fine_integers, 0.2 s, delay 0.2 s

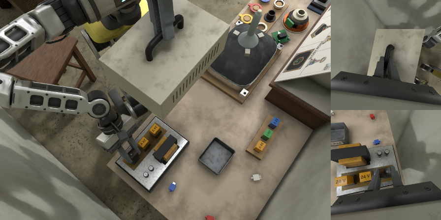R 466 -251 833, 59 1 -81, 29 -93 20, 27. L 424 -78 1250, 54 -24 -81, -84 -26 -48, 12. Base. Camera 681 -221 1620, -33 16 -93, 55 83 -5
46620,-25143,83254,28406,5246,9340,2683,42378,-7758,125046,-21935,18021,-8859,1203,0,0,0

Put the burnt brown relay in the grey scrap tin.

46757,-25558,83601,30394,4663,9482,2,42390,-7766,125074,-21934,18019,-8869,0,-6,6,3
